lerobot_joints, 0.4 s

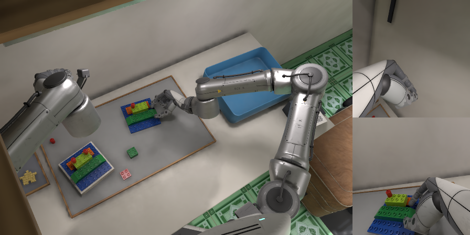R joints 83 77 -96 116 -145 25 -51, 618 -188 48, 17 70 -70, 97 -26 -2, 18, tips 15 27 133, 18 73 135, 7 48 68, -11 46 60. L joints 132 58 -107 102 -112 60 -28, 697 81 378, 63 -53 -57, -64 -77 0, 0, tips 17 -43 133, 19 -56 136, 7 -47 74, -11 -45 66. Torso joints 548. Camera 160 162 1065, 33 -35 -88, -56 -82 12
{"right_j1.pos": 83.3, "right_j2.pos": 77.2, "right_j3.pos": -95.6, "right_j4.pos": 116.2, "right_j5.pos": -144.9, "right_j6.pos": 24.8, "right_j7.pos": -50.5, "right_grip.pos": 17, "right_thumb_x.pos": 14.7, "right_thumb_y.pos": 26.5, "right_thumb_z.pos": 133.2, "right_index_x.pos": 17.9, "right_index_y.pos": 72.8, "right_index_z.pos": 135.1, "right_middle_x.pos": 7.2, "right_middle_y.pos": 48.3, "right_middle_z.pos": 67.9, "right_ring_x.pos": -11.0, "right_ring_y.pos": 46.4, "right_ring_z.pos": 60.4, "left_j1.pos": 132.3, "left_j2.pos": 58.2, "left_j3.pos": -106.6, "left_j4.pos": 102.0, "left_j5.pos": -111.8, "left_j6.pos": 59.7, "left_j7.pos": -28.4, "left_grip.pos": 0, "left_thumb_x.pos": 17.3, "left_thumb_y.pos": -42.9, "left_thumb_z.pos": 133.5, "left_index_x.pos": 18.6, "left_index_y.pos": -55.9, "left_index_z.pos": 135.5, "left_middle_x.pos": 6.6, "left_middle_y.pos": -47.1, "left_middle_z.pos": 74.0, "left_ring_x.pos": -11.1, "left_ring_y.pos": -44.9, "left_ring_z.pos": 65.6, "t1.pos": 548.2}

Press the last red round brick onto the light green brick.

{"right_j1.pos": 95.6, "right_j2.pos": 73.4, "right_j3.pos": -102.5, "right_j4.pos": 112.2, "right_j5.pos": -131.2, "right_j6.pos": 19.8, "right_j7.pos": -58.1, "right_grip.pos": 29, "right_thumb_x.pos": 13.7, "right_thumb_y.pos": 18.9, "right_thumb_z.pos": 133.2, "right_index_x.pos": 17.0, "right_index_y.pos": 82.5, "right_index_z.pos": 135.2, "right_middle_x.pos": 6.7, "right_middle_y.pos": 46.6, "right_middle_z.pos": 77.7, "right_ring_x.pos": -11.0, "right_ring_y.pos": 43.1, "right_ring_z.pos": 69.1, "left_j1.pos": 132.2, "left_j2.pos": 58.2, "left_j3.pos": -106.7, "left_j4.pos": 102.1, "left_j5.pos": -112.0, "left_j6.pos": 59.6, "left_j7.pos": -28.2, "left_grip.pos": 0, "left_thumb_x.pos": 18.3, "left_thumb_y.pos": -45.7, "left_thumb_z.pos": 132.6, "left_index_x.pos": 18.9, "left_index_y.pos": -52.0, "left_index_z.pos": 134.3, "left_middle_x.pos": 6.6, "left_middle_y.pos": -47.1, "left_middle_z.pos": 74.2, "left_ring_x.pos": -11.1, "left_ring_y.pos": -44.2, "left_ring_z.pos": 66.2, "t1.pos": 549.4}
